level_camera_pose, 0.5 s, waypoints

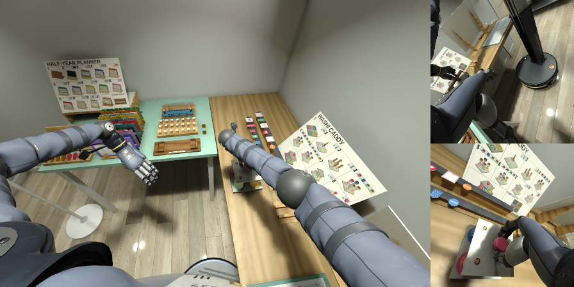R 153 676 428, 0 100 0, 99 0 -15, 35, tips 15 22 125, 24 71 125, 6 72 125, -10 43 56, -22 42 51. L -325 630 358, 0 100 0, -83 0 56, 96, tips 15 34 108, 21 -127 110, 4 -128 111, -12 -128 107, -30 -123 86. Base. Head 12 50. Camera 799, 0 77 64, 100 0 0
R538669357500600500599500485035t500500500i500500500m500500500r500500500l500500500 L419657339500600500417500556096t500500500i500500500m500500500r500500500l500500500 B500500500 E500500

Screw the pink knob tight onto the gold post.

R538669357500600500598500520036t500499500i500501501m500501501r500498506l501498506 Lt500500501i500499500r500499500l501500500
